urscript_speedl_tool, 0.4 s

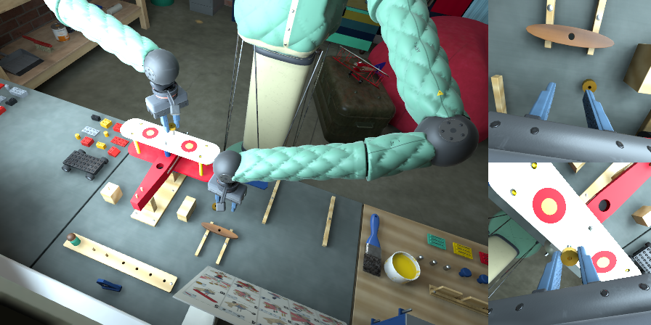R -177 628 628, 0 100 -1, -77 0 -64, 26. L 10 798 450, 0 100 1, -91 0 41, 45. Base. Camera 854, 7 78 62, 100 -9 0

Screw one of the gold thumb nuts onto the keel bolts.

speedl(in_tool([-0.001, -0.001, -0.001, 0.00, 0.00, 0.00]), a=5) # right
rq_move(255) # right
speedl(in_tool([0.005, 0.071, 0.026, 0.01, 0.01, -0.14]), a=5) # left
rq_move(151) # left
set_base([0.000, 0.000, 0.000])
